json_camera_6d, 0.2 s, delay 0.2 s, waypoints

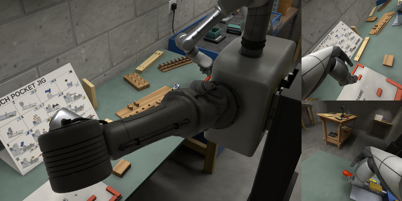R 302 -144 1646, 23 58 78, 79 36 -49, 21, tips 14 24 134, 16 77 136, 6 47 80, -11 44 71. L -249 167 1043, 0 81 59, 37 55 -75, 20, tips 14 -26 134, 17 -76 135, 7 -47 80, -11 -43 71. Base. Camera 1806, 0 -81 -59
{"right": {"position": [0.302, -0.144, 1.646], "rotation": [0.565, -0.733, 0.379, 0.794, 0.357, -0.493], "gripper": 0.021, "thumb": [0.014, 0.024, 0.134], "index": [0.016, 0.077, 0.136], "middle": [0.006, 0.047, 0.080], "ring": [-0.011, 0.044, 0.071]}, "left": {"position": [-0.249, 0.167, 1.043], "rotation": [0.929, -0.221, 0.297, 0.370, 0.546, -0.751], "gripper": 0.020, "thumb": [0.014, -0.026, 0.134], "index": [0.017, -0.076, 0.135], "middle": [0.007, -0.047, 0.080], "ring": [-0.011, -0.043, 0.071]}, "base": [0.000, 0.000, 0.000]}

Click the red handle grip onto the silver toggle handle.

{"right": {"position": [0.250, -0.120, 1.606], "rotation": [0.676, -0.599, 0.429, 0.723, 0.424, -0.546], "gripper": 0.021, "thumb": [0.015, 0.025, 0.134], "index": [0.017, 0.077, 0.136], "middle": [0.007, 0.047, 0.080], "ring": [-0.011, 0.044, 0.071]}, "left": {"position": [-0.249, 0.167, 1.043], "rotation": [0.929, -0.223, 0.295, 0.369, 0.543, -0.754], "gripper": 0.019, "thumb": [0.015, -0.026, 0.134], "index": [0.017, -0.074, 0.135], "middle": [0.007, -0.047, 0.080], "ring": [-0.011, -0.043, 0.070]}, "base": [0.000, 0.000, 0.000]}
